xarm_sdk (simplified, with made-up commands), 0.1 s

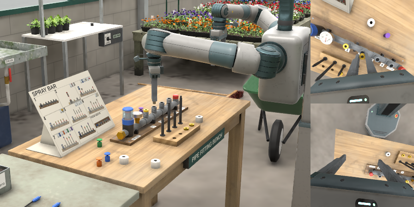R 440 -282 268, 0 0 -100, 0 100 0, 128. L 644 58 131, -1 0 -100, 50 -87 0, 23. Base. Camera -354 2110 842, 41 -86 -31, -90 -44 0
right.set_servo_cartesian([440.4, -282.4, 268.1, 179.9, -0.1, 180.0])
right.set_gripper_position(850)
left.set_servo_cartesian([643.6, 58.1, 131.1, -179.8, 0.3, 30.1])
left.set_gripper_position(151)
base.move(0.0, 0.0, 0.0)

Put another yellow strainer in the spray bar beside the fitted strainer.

right.set_servo_cartesian([440.4, -282.2, 268.1, 180.0, -0.1, 180.0])
left.set_servo_cartesian([644.8, 57.8, 129.1, -180.1, 0.1, 30.0])
left.set_gripper_position(0)
base.move(-0.2, 0.2, 0.0)
